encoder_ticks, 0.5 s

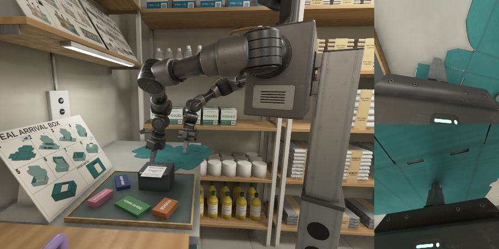R joints 79 18 -116 70 -45 12 47, 574 -126 17, -3 31 -95, -99 -15 -2, 0. L joints 84 6 -124 72 -52 -11 -12, 614 116 28, 27 4 -96, 16 -99 0, 0. Torso joints 866. Base. Camera -81 819 396, 55 -81 -18, -83 -56 1
2950,2250,727,2840,1533,2184,2582,0,3006,2112,632,2864,1461,1927,1917,0,866,0,0,2048

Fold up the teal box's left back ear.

2940,2244,723,2823,1538,2187,2575,0,3003,2106,630,2848,1464,1934,1911,0,865,0,0,2048
